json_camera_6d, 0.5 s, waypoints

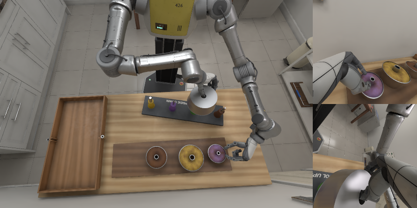R 273 -68 779, 33 68 65, 67 -66 35, 51, tips 13 17 134, 25 86 136, 7 83 136, -11 78 131. L 380 259 778, -69 25 68, 4 -92 38, 12, tips 15 -30 134, 17 -70 135, 7 -47 80, -11 -44 71. Base. Camera 937, -1 -38 -92
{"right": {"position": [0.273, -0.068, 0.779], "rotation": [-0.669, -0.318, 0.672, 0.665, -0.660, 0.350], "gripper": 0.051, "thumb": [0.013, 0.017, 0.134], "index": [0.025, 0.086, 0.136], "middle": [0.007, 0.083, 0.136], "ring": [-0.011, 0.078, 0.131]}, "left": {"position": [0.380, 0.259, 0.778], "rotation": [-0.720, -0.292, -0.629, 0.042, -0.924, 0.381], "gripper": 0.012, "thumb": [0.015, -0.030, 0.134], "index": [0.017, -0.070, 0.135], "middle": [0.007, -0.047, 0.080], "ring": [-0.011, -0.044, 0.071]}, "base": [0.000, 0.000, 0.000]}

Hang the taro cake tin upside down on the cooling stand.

{"right": {"position": [0.274, -0.064, 0.788], "rotation": [-0.705, -0.363, 0.609, 0.659, -0.653, 0.373], "gripper": 0.037, "thumb": [0.013, 0.052, 0.125], "index": [0.023, 0.064, 0.131], "middle": [0.007, 0.070, 0.132], "ring": [-0.011, 0.075, 0.130]}, "left": {"position": [0.370, 0.265, 0.785], "rotation": [-0.716, -0.295, -0.633, 0.042, -0.923, 0.383], "gripper": 0.015, "thumb": [0.015, -0.028, 0.134], "index": [0.017, -0.073, 0.135], "middle": [0.007, -0.047, 0.080], "ring": [-0.011, -0.044, 0.072]}, "base": [0.000, 0.000, -0.001]}
